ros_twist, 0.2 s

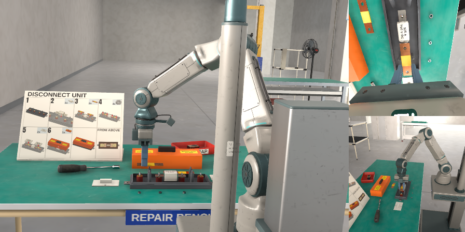R 438 303 932, 0 0 -100, -100 2 0, 23. Base. Camera -860 358 1339, 98 -12 -18, -11 -99 4

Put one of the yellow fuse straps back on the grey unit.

twist: {linear: {x: -0.004, y: 0.001, z: -0.050}, angular: {x: 0.00, y: 0.00, z: 0.00}}
gripper: {position: 0.000}
cmd_vel: {linear: {x: 0.000, y: 0.000}, angular: {z: 0.00}}
